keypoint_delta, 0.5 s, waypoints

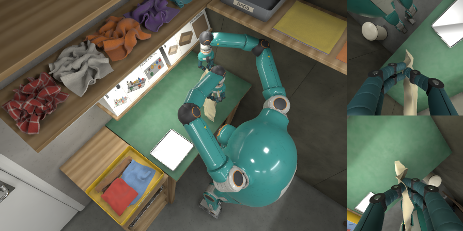R 207 1097 973, 12 99 1, 98 -12 18, 0, tips 0 -5 146, 12 2 146, -12 3 148. L 251 1115 767, 13 99 4, -99 13 -5, 0, tips 0 6 143, 12 -6 145, -12 -6 145. Base. Camera 1422, 1 86 51, 100 -1 0

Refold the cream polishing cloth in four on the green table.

R510499510508500507507498510t500522488i500485493m500482491 L529504513501500499510497503t500487493i500511495m500510495 B500500500
